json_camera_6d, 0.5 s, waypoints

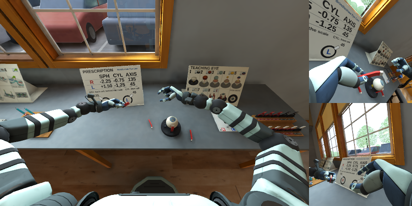R 34 -35 555, -91 35 22, -26 -90 35, 18, tips 13 18 105, 13 61 106, 6 37 62, -8 34 55. L -177 12 593, 97 22 -13, -22 44 -87, 0, tips 13 -31 104, 14 -44 105, 6 -38 54, -8 -35 48. Base. Head 0 49. Camera 648, 0 -66 -75
{"right": {"position": [0.034, -0.035, 0.555], "rotation": [-0.324, -0.261, -0.909, -0.264, -0.898, 0.352], "gripper": 0.018, "thumb": [0.013, 0.018, 0.105], "index": [0.013, 0.061, 0.106], "middle": [0.006, 0.037, 0.062], "ring": [-0.008, 0.034, 0.055]}, "left": {"position": [-0.177, 0.012, 0.593], "rotation": [0.132, -0.874, -0.468, -0.216, 0.436, -0.874], "gripper": 0.000, "thumb": [0.013, -0.031, 0.104], "index": [0.014, -0.044, 0.105], "middle": [0.006, -0.038, 0.054], "ring": [-0.008, -0.035, 0.048]}, "base": [0.000, 0.000, 0.000], "head": [-0.001, 0.850]}

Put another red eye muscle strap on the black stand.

{"right": {"position": [-0.037, -0.040, 0.560], "rotation": [-0.097, -0.090, -0.991, -0.512, -0.850, 0.127], "gripper": 0.017, "thumb": [0.013, 0.019, 0.105], "index": [0.013, 0.061, 0.106], "middle": [0.006, 0.037, 0.061], "ring": [-0.008, 0.034, 0.054]}, "left": {"position": [-0.150, 0.008, 0.597], "rotation": [-0.003, -0.897, -0.441, -0.526, 0.377, -0.763], "gripper": 0.000, "thumb": [0.014, -0.037, 0.102], "index": [0.015, -0.037, 0.103], "middle": [0.006, -0.038, 0.054], "ring": [-0.008, -0.035, 0.049]}, "base": [0.000, -0.001, 0.000], "head": [-0.002, 0.850]}
